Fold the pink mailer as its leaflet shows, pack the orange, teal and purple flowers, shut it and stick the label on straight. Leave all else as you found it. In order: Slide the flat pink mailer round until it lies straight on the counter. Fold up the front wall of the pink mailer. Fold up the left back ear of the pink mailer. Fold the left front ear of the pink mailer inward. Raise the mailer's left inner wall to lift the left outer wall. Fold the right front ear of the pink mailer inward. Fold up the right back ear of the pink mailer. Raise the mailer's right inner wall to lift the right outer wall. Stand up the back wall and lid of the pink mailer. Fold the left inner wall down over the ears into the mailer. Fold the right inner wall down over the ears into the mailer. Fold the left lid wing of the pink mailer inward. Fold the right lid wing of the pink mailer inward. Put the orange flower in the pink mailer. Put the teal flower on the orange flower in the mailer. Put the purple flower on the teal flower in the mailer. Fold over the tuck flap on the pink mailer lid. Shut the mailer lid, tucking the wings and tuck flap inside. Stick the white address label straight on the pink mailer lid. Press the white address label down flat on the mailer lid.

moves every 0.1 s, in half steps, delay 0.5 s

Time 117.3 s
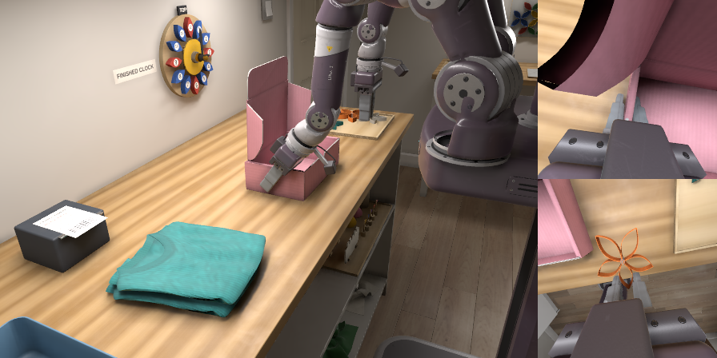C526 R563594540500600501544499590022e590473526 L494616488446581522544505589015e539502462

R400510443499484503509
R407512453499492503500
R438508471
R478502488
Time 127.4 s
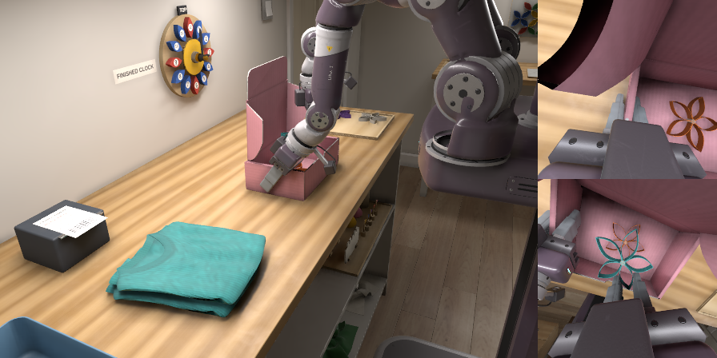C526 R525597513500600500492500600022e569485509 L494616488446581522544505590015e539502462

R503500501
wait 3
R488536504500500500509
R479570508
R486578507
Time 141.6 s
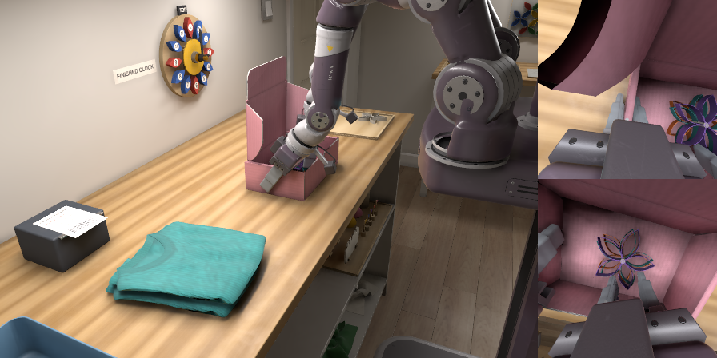C526 R522614513486599501504500600036e563495510 L494616488446581522544505590015e539502462

R495386516499512543490
R491386518499512543500e595454497
R490384521499512543500e589464495
R482388522499514543500e580474493
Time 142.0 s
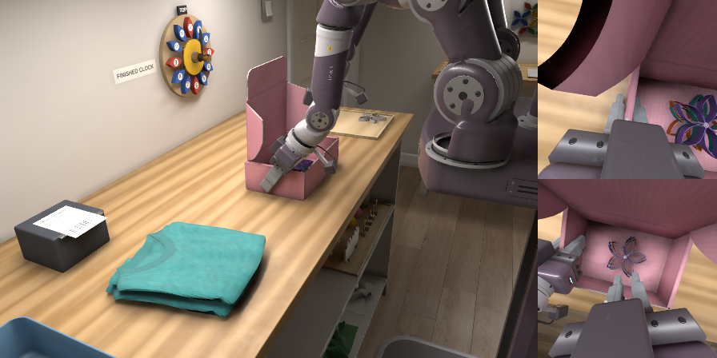C526 R523595513468595502508500600010e575483509 L494616488446581522544505590015e539502462

R472396525502516539500e560484494
R463418525506518526500
R459442521509522513500
R458456519511524508500
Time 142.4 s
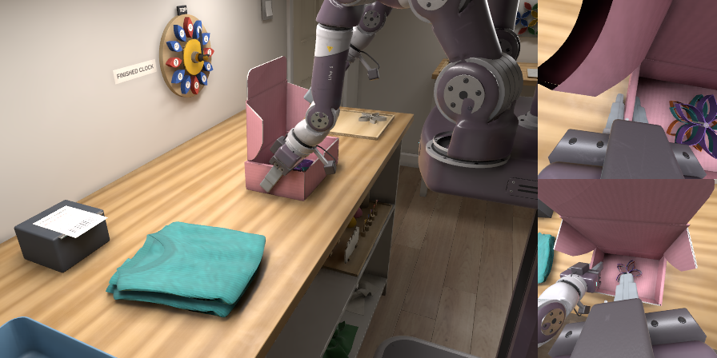C526 R522570516439579506515504599000e598471508 L494616488446581522544505590015e539502462

R453466522513524507500
R434484533512524505500
R421504540507520505500
R425522538504512503500
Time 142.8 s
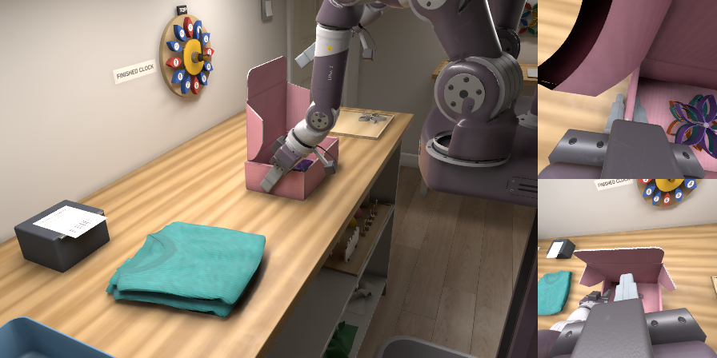C526 R515550521424562516526507596000e610466507 L494616488446581522544505590015e539502462

R446524527501506502500
R475514513
hold
hold
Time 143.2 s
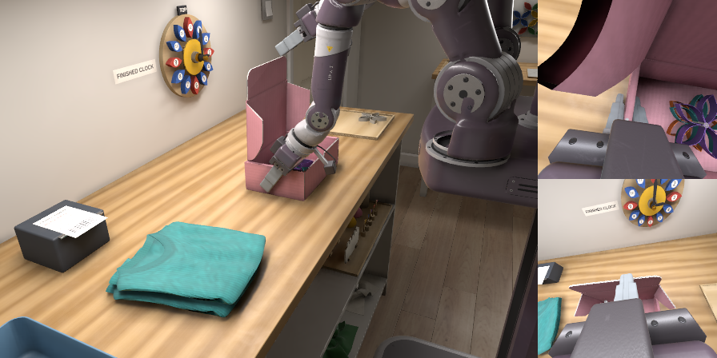C526 R502545527426557534542501591000e601466506 L494616488446581522544505590015e539502462

hold
R532498484502500504500
R565500465504500507500
R576504459
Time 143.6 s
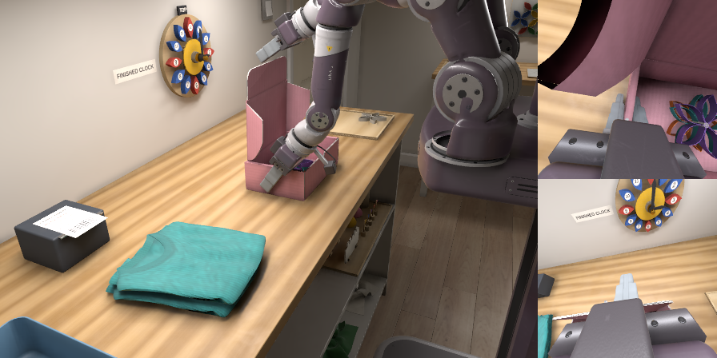C526 R492549532427557538546500589000e588471508 L494616488446581522544505590015e539502462

R570514462501500502500
R565524465501500502500
R563534466501500502500
R551544472502500504500
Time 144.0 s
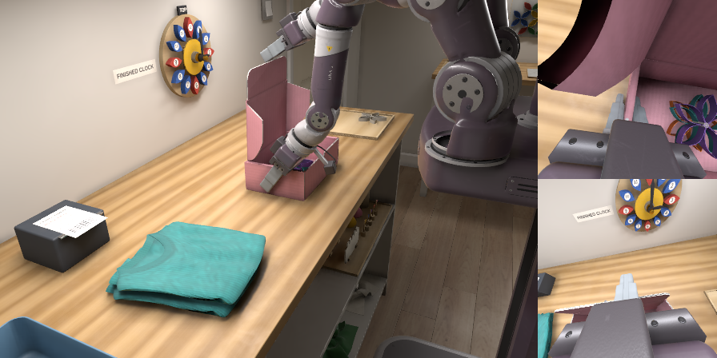C526 R497549530426555539546500589000e590470507 L494616488446581522544505590015e539502462

R536552482503500505500e478520487
R523558488502500504500
R514558493504500503500
R505556497504500504500
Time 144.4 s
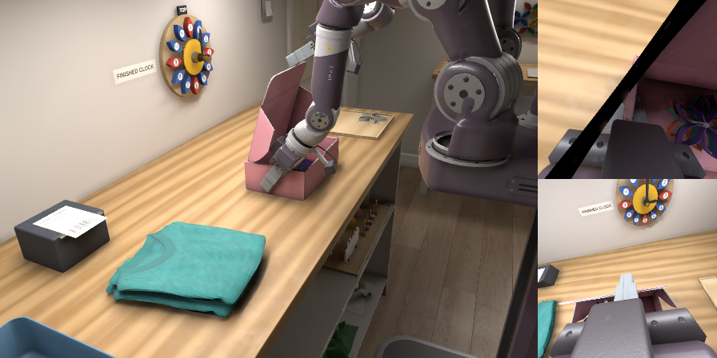C526 R512551522424551539546500589000e599467504 L494616488446581522544505590015e539502462

R498556501503500505500
R488548506503500505500
R475538513503500505500 L498504501500500504519
R467528519504500507500
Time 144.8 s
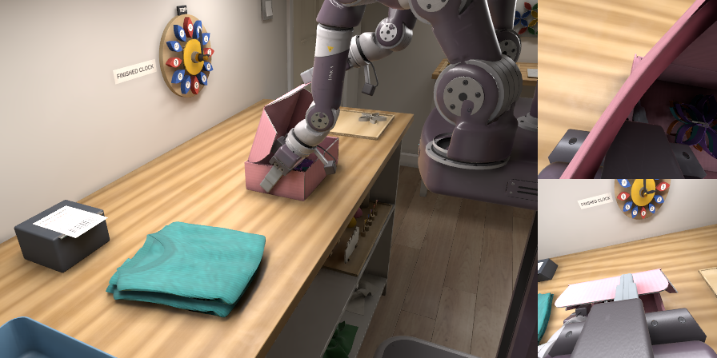C526 R519561518422547541546500589000e596471501 L494616488446582522544505590015e539502462

R465520520504500507500 L500504500501500502500
R479510513
R496502502 L500502500
R521488489498500496500e532486497 L506490499e497504504
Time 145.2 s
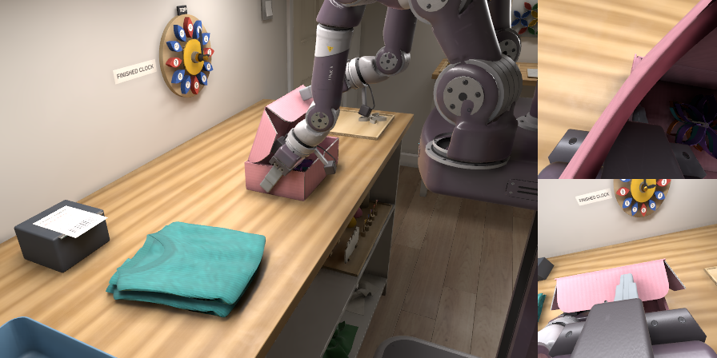C526 R518571519419542542546500589000e583479498 L494616488446581522544505590018e539502462

R546480484494498492500 L516472496e515474495
R577490493479492486500 L529432490e541446475
R597506514464488482500e592454550 L535402480503500501494
R586516546461486481500e594468571 L529404469510502493500e546418427
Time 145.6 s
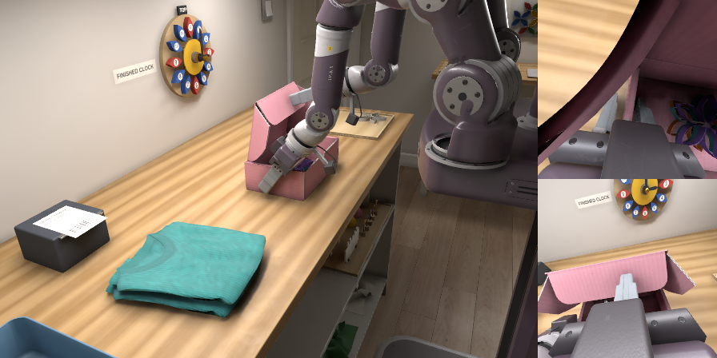C526 R512574522418537543546500589000e576485499 L494616488446582522544505590034e539502462

R561516572463486480500e578480575 L516416461519506484500e521456453
R541512576469490482500e535488543 L498436456520506483486e527454412
R524510562477492485500e513492529 L483464457518504482500e511478429
R516508550480492488500e513498521 L471478456515504486500e477480458
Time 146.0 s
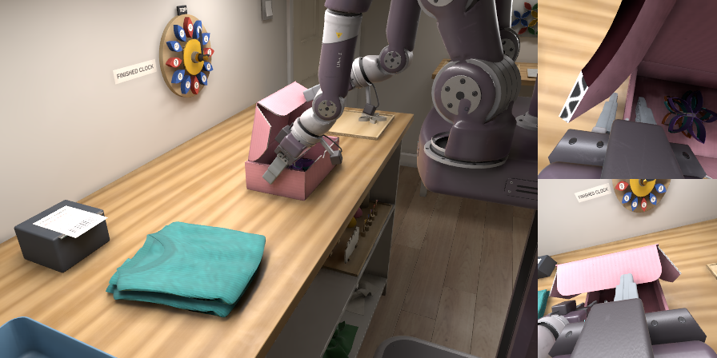C526 R523572520419547535543506590000e586478500 L498606486446581522544505590034e543496460

R513504547482494491500 L470480463515504486500
R513508547482494491500 L473482469515504486486
R490508552477490489500 L460472487520506483500
R458506559470488486500 L440458510527508478500
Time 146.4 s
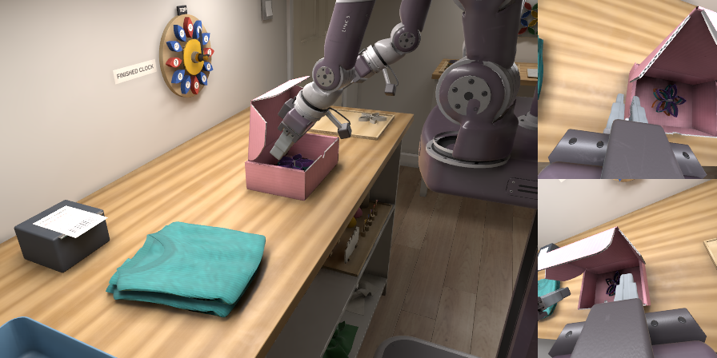C526 R535575534424563514537525589000e601473515 L500590478454582535547489587014e551481443

R435510553467488483500 L435456531528508475500
R413512519472490485500 L455468565522508478500
R412510491479494490500 L475478584519506484500
R449504483489498496500 L493488553
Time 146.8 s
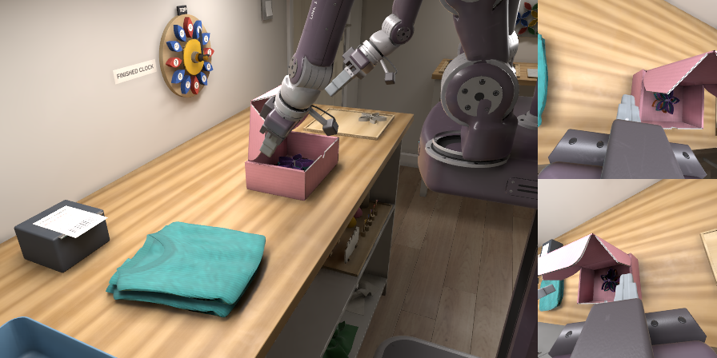C526 R538576545428570501535535587000e602473523 L494586471465582546548474584000e544477435

L502492517
R503494492 L505494502503500501500
hold
hold
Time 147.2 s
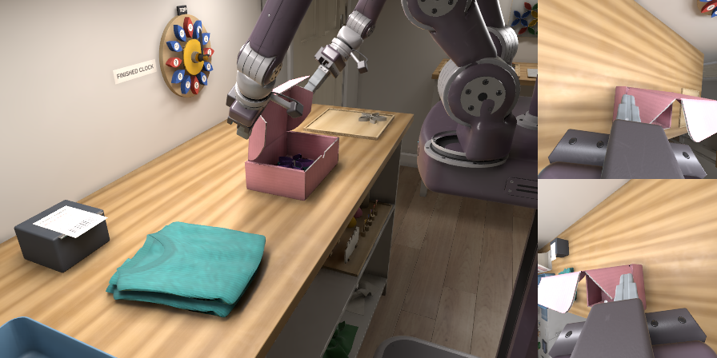C526 R521579554437575480533549580000e590478537 L482578481481577562546452574000e534479433

L500500500
hold
R495496485500498500500 L508498512
R484496468 L517500529
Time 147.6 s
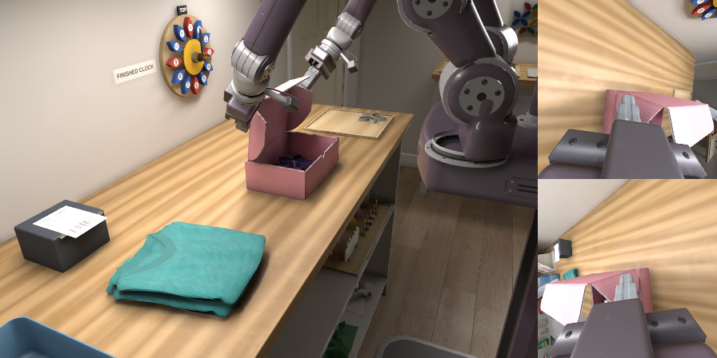C526 R518579552438575477533552579000e586480538 L482577485483575564546448572000e533480436

R482498464 L521500537
R488500468 L519500529
R497500472 L522500516
R506502477 L523502506
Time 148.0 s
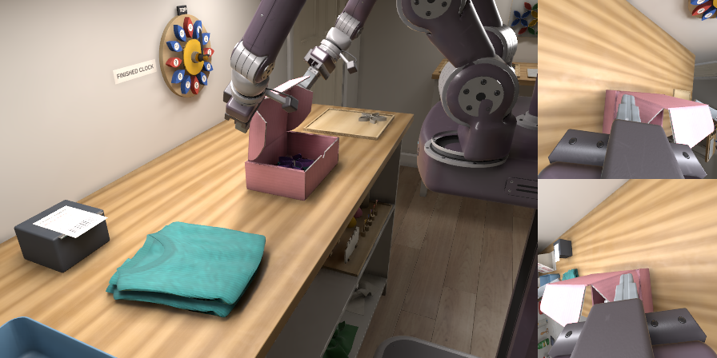C526 R517579552438575477533552579000e586480538 L482577486483575564546448572000e533480436

R518504478 L529506499
R526510476500498504500 L533510494501502502500
R531518473501498506500 L540518491504502504500
R535524471501498506500 L544526489505502506500
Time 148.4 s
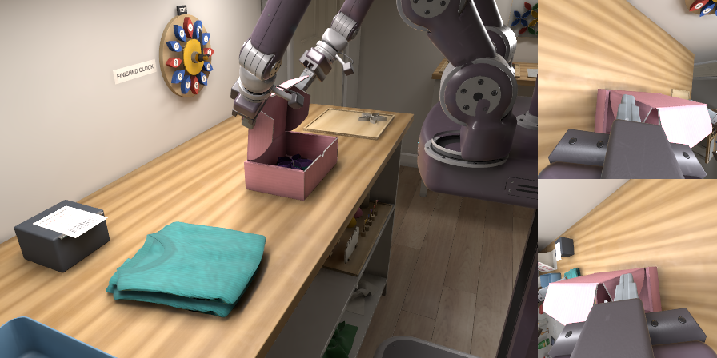C526 R514579545438575477533551579000e584480534 L485578492483575564546448572000e534480439

R532532470501496506500 L544532489504502504500
R530538471502496508500 L542538490504502504500
R526542476504498507500 L537542493505504506500
R519540479504498507500 L529542496505504506500
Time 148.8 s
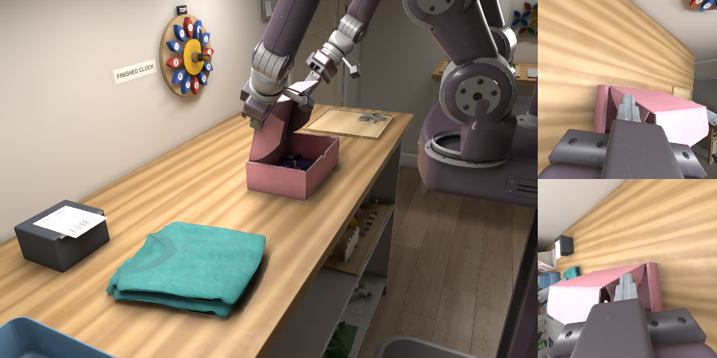C526 R518580542436574479532551580000e586478533 L490579490481574564547449573000e537478439

R514538479501496506500e478528518 L523538497503502505500
R513534482500496504500e474526520 L521536498502502504500
R509518491 L510520497
R504500504 L498502492
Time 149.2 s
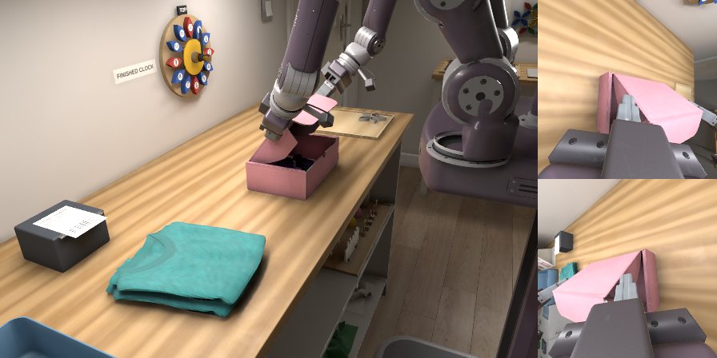C526 R526586538432571481529550581000e587480533 L498585486476571567549450571000e537480438

R505484524496496497500 L484486481500502496500
R508474543496498493500 L470474468497502490500
R510480538496500493500 L474478471495500491500
R506492517 L487490484
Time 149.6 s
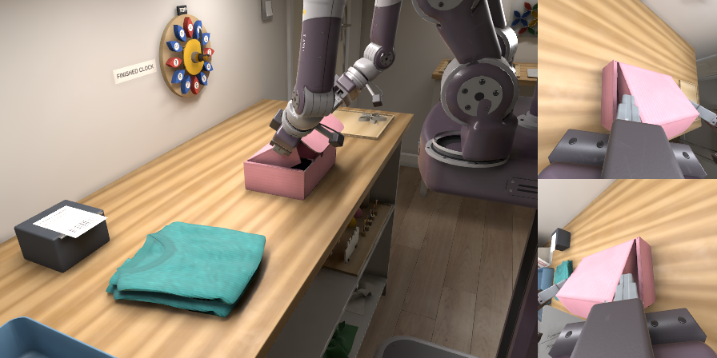C526 R530593536429568482528550582000e584485537 L502592484473568568552451570000e533485439

hold
R500498500
hold
hold
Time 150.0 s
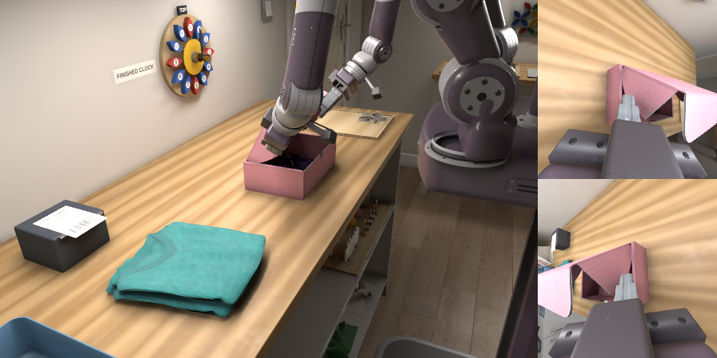C526 R531589542431570480528551582000e586483539 L497588480477570568550449570000e532483435

hold
L504498498
R502498499
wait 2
R504458504512482501510 L530524496491506496500
R507418510522462504518 L554546495481514489500
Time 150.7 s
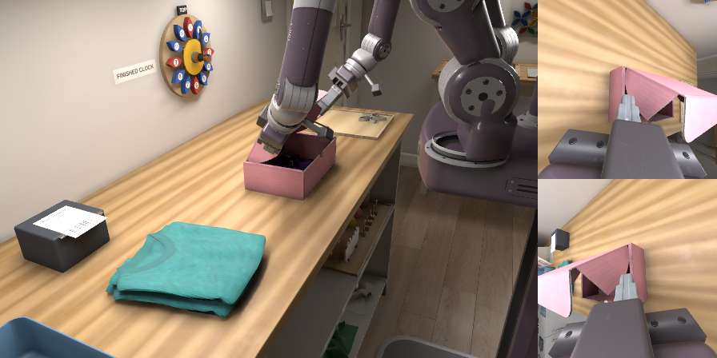C526 R531589543432570479528551581000e587483540 L497588479478571567550449570000e532482434

R512406510530448507500 L545548504477516485500
R508406507538438508509 L523544515479514486500
R494412492540434509500 L509534513487510491500
R480422470540432509508 L502522504
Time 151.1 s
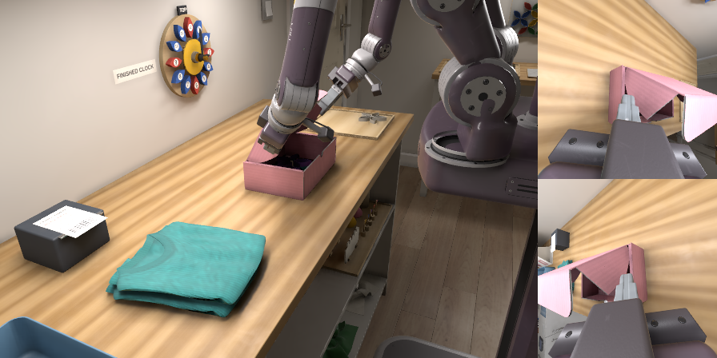C526 R531588543432571479527550582000e588483540 L497589479478571566550450571000e532482434

R468440445540434509500 L501512497
R458460430539434510509 L503506496
R453480421539434510500 L503506496
R452496419539434510509
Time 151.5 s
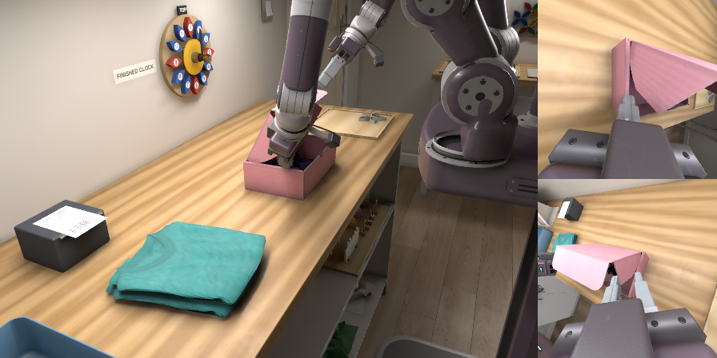C526 R532568546438573471488528595027e598472532 L505599481492582556553455572000e530485440

R458512421539434510500
R465524426534442510509
R471528434521464507500
R477528446508486503500 L504506498
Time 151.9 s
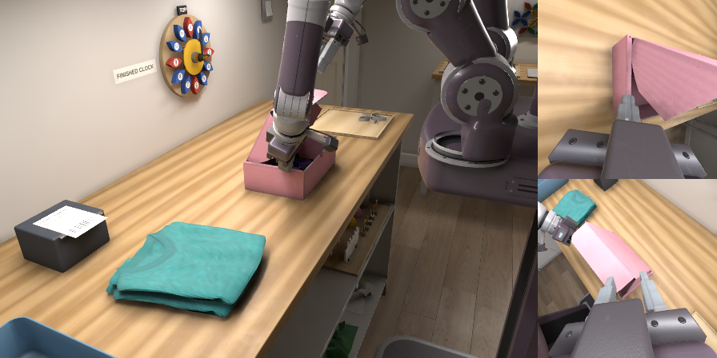C526 R524557534450579465442499581044e599468523 L505601481493583556553455572000e528488441

R495540464
R515556481498500501495
R525566487
R526566489498502501493
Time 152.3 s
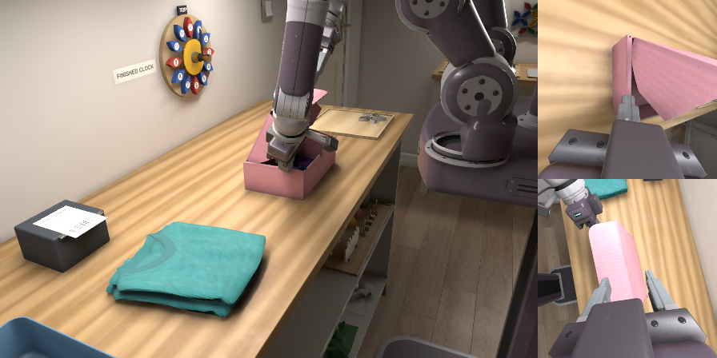C526 R515561517460586467414477545062e592470518 L505601481494583556553455572000e528488441

R517556494
R508544498500500500493
R505536497503500501500
R509536495504500503500
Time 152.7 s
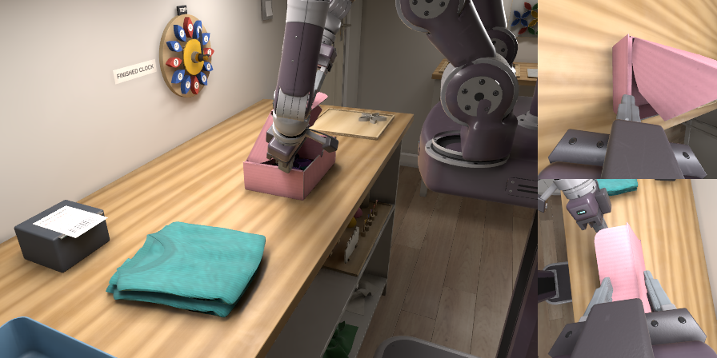C526 R515571510461586467412476542057e587472516 L505601481494582556553455572000e528488441

R511536495503500505500
R511536495502500508504
R509538495505502509500
R507538496505502509504
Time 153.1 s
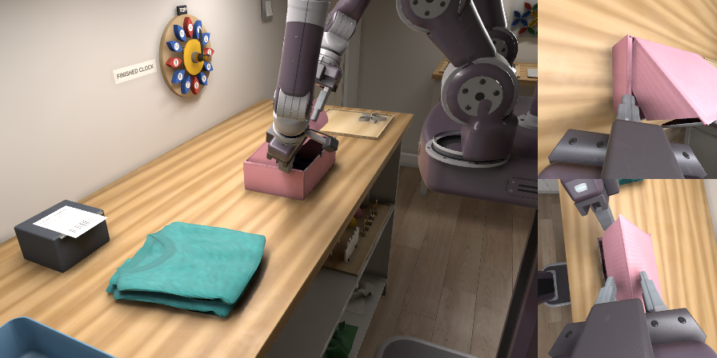C526 R518582509460586467413476542044e582476517 L505601481493582556553455572000e528488441

R507534496504500507500
R505528497
R502516499501500502500
hold
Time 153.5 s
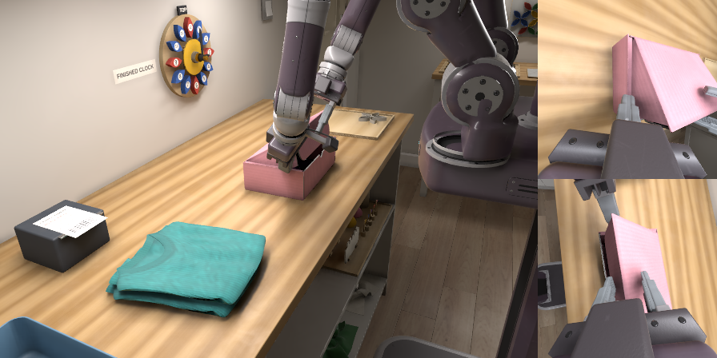C526 R521590508456584469414471541049e580480517 L505601481493582556553455572000e528488441

hold
hold
R505502497501498497506
R509506495500498496530
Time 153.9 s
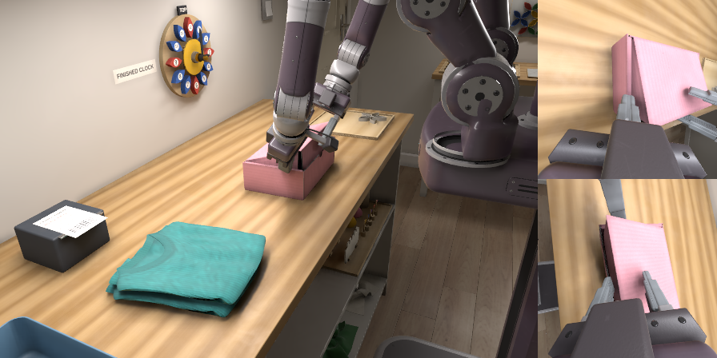C526 R522596507452583471415466541053e579485517 L505601481493582556553455572000e528488441

R514512493496498493500
R518516491495500491503
R512518494495500491500
R507520496495500491500
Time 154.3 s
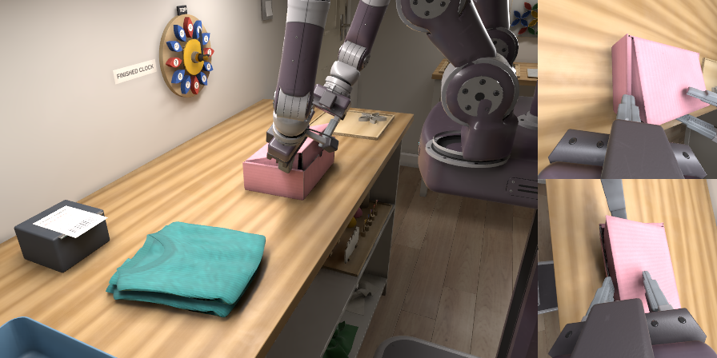C526 R522597507452583471415466541053e579486517 L505601481493582556553455572000e528488441

R504518498495500491500
R500516500495500491500
R500516500496500493500
R500516500 L502502499
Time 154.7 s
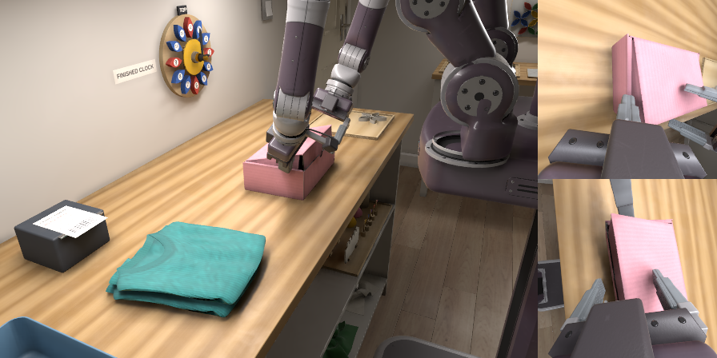C526 R525599506457585469413471541086e577486517 L505601481494583556553455572000e528488441

R500510500499500498500 L501490497
R502500499 L499472489498500501510
R502476499 L485452461497500504507
R500446500503500501500 L469444430496504509500
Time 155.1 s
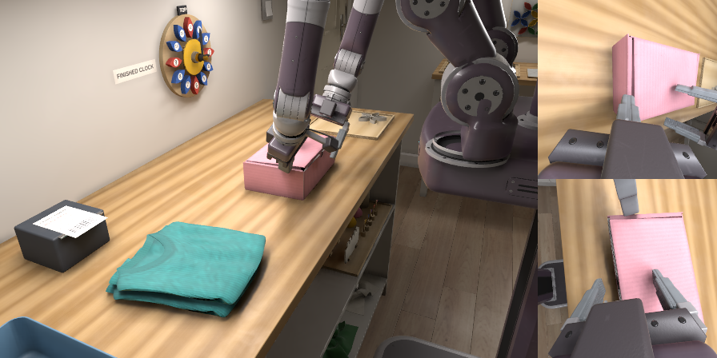C526 R525603506462586466412477541085e573489519 L505601481494583556553455572000e528488441

R496420506522504518500 L457452419488514524500
R492408515540510536486 L444468425480524539507
R488426538545516531500e601476456 L438480435477528548500e512490485
R478456563540520518500e571512476 L435490443476526546500e502496490
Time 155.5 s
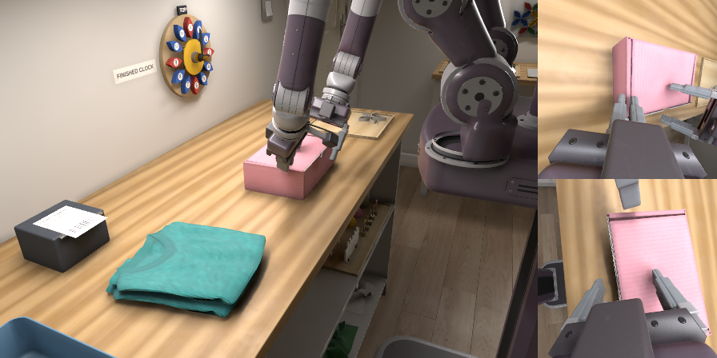C526 R525604506463586465411479541086e572490520 L504598479493583555553456572010e529486440

R469476572532522511500e558542486 L436496454478522540500e495502487
R478488545519514506500e540536491 L459498472486514525500e498502492
R495494516e518518495 Le503502496
R502496504503502501500e505506497 Le501500502
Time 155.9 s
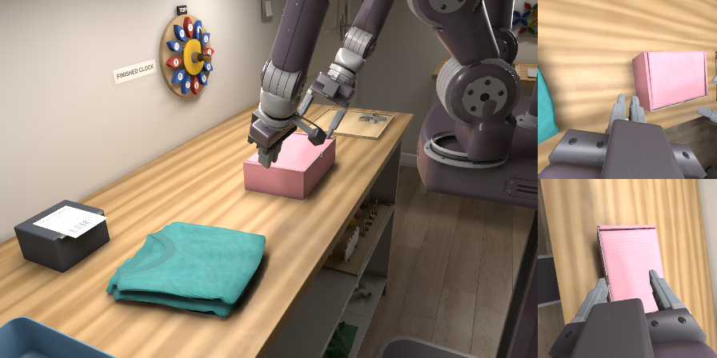C526 R523587509447584485419456539072e587480513 L494589463482586548569476568011e535478430

Re502502499 L502498499499500503500
hold
R497498508500500496464e490496503 L496498496497502504503
R481492543502502472500 L467496474489514523500e499508489
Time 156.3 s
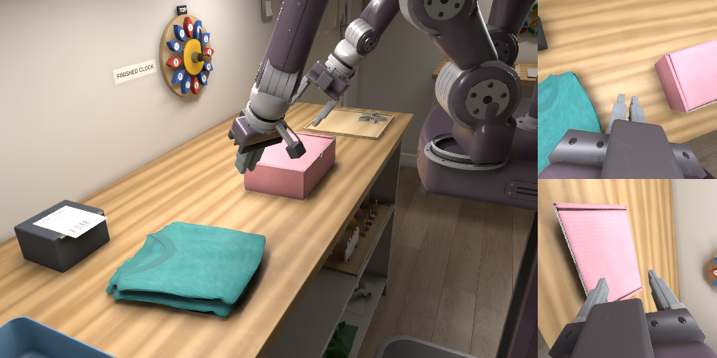C526 R518583520441581507427444539072e599485509 L483588454468586541580502559011e535478427

R465486581498504447460 L432496449480526544504
R449490613495504424461 L416498435473530554500
R443496627489502411500 L411496431471532557503
R457500593482500429500e396570564 L409494432469532558500
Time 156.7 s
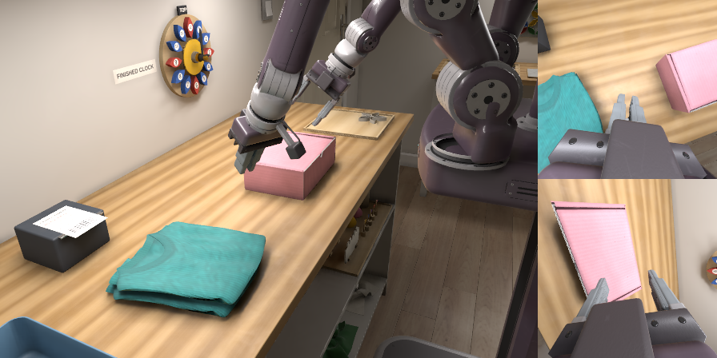C526 R518583520442581508427444539072e600485509 L483588454467585540581503559012e535478427

R482498545e446552536 L408494430468532561504
Re513562500 L412492428470534560500
Re523546493 L415488424471534562503
Re496506500 L412492428471532562500
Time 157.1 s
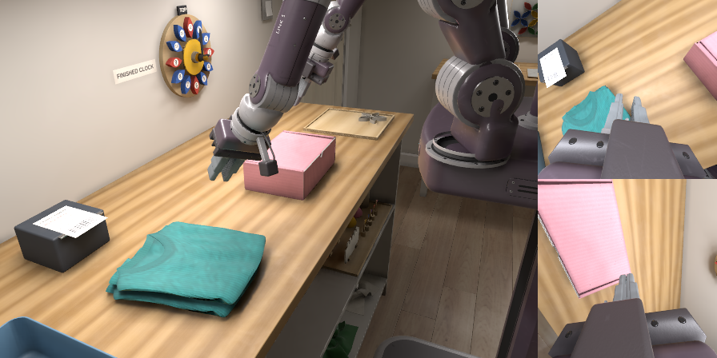C526 R512579534465593513416463541000e584476514 L469588443448578536584537540021e533482423

Re494504501 L407500435472530559504
Re496502500 L410522460480520539500
Re497502499 L419540487491508518500
Re497502499 L448528499497502508500
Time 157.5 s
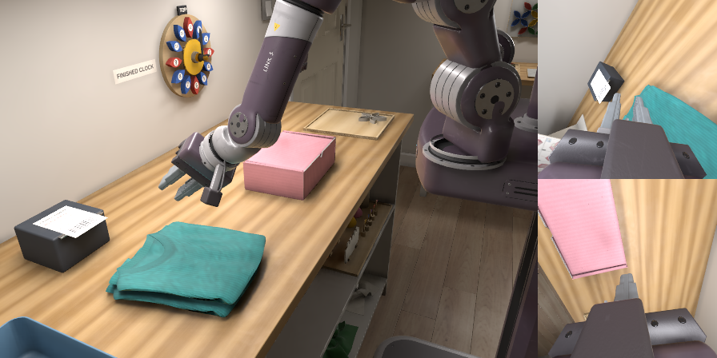C526 R508579543489599505410488542000e571484522 L449587429428559536565576508028e528493414

Re497502499 L485508501
Re496502500
Re496504500
Re496504500
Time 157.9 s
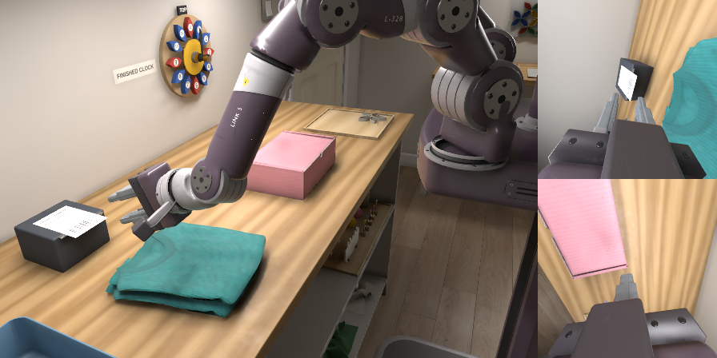C526 R508579542489599505410488542000e571484522 L429590417418539543535592483032e518510404

Re496504500
Re496502500 L501498502
Re497502499 L501496502
Re497502499 L501496502
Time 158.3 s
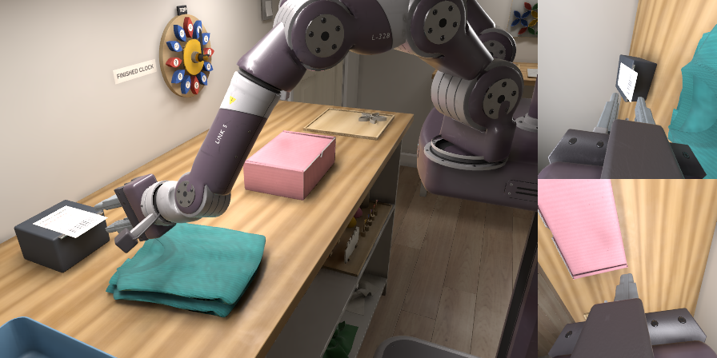C526 R508578543489599505410488542000e571484522 L424593417418537543533593483032e514517404

Re497502499
Re496502500
Re496506500
hold
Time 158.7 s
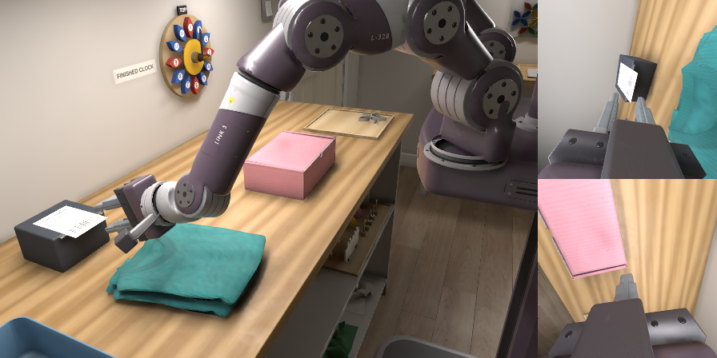C526 R508579543489599505410488542000e571484522 L424593417418538543533593483032e514517404

hold
L486520512503500505500
L468540521505500511500
L460540523506500512500
L462524522506500512500
L466512522
L471502517
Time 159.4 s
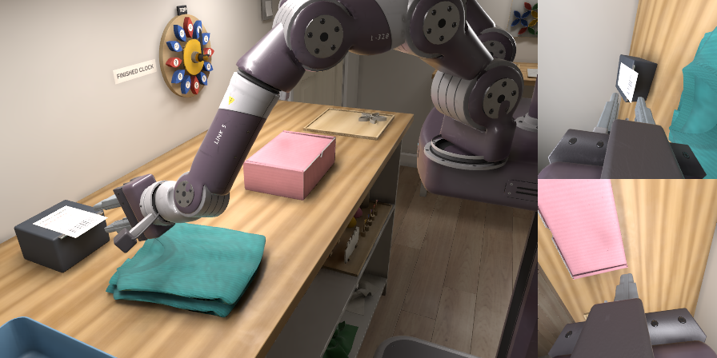C526 R508579543489599505410488542000e571484522 L424593417418538543533593483032e514517404

L485498510
hold
hold
L503496501500498500480
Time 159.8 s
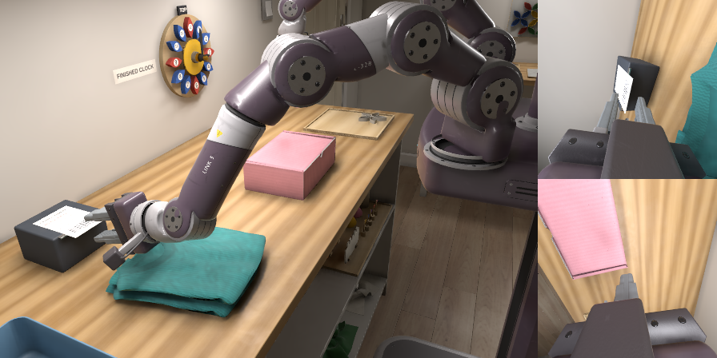C526 R508579542489599505410488542000e571484522 L415601422415529545526596487032e509531406

hold
L503498501
hold
hold
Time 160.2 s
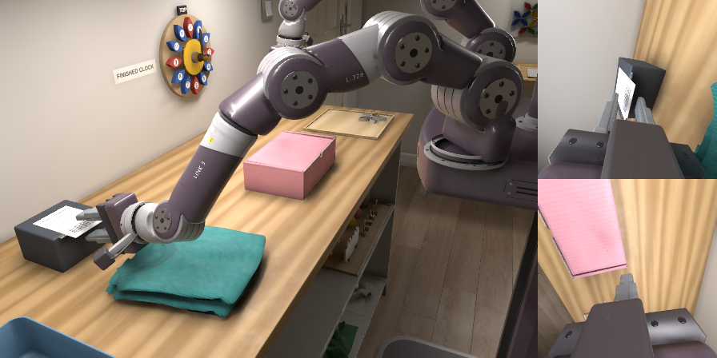C526 R508579543489599505410488542000e571484522 L411601424415528545525596487032e507535407

L503496501499500503488
hold
L504506500499500498500
hold
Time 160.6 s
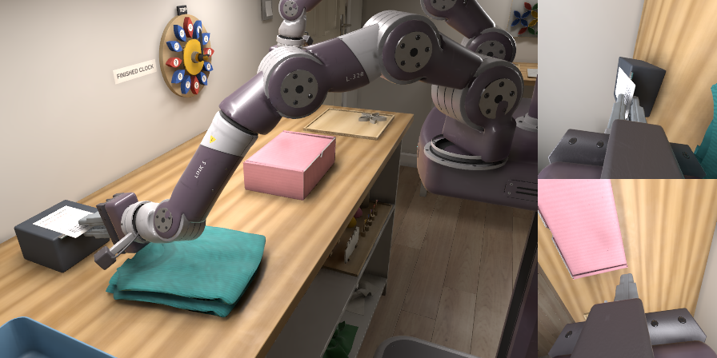C526 R508579543489599505410488542000e571484522 L411601424415528544525596488012e507534408

L503506501
L503494501
L501480502
L501458502
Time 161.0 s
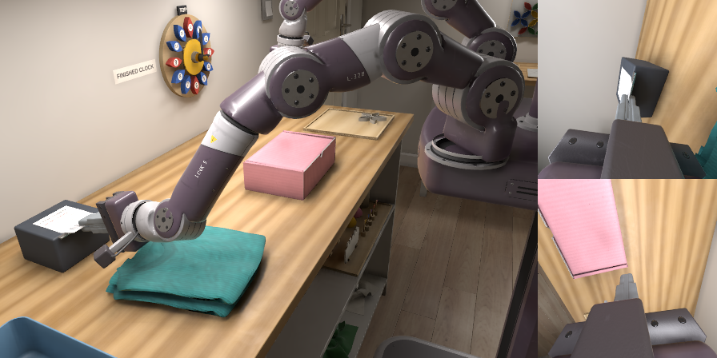C526 R508578543489599505410488542000e571484522 L411600424414526544523597488000e507534408

L506438499
L524434490
L535434485
L526458489
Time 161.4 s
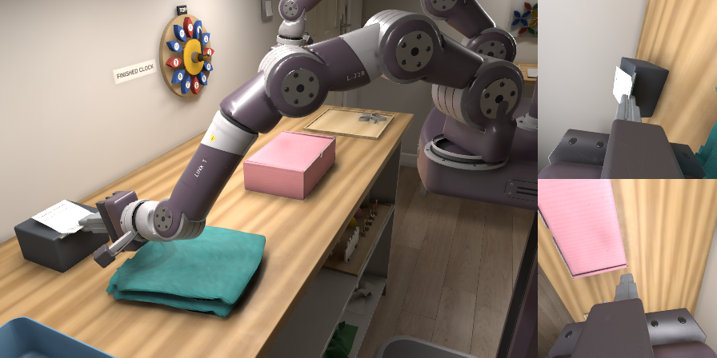C526 R508579543489599505410488542000e571484522 L411599424414527544524596488000e507534408

hold
hold
hold
hold
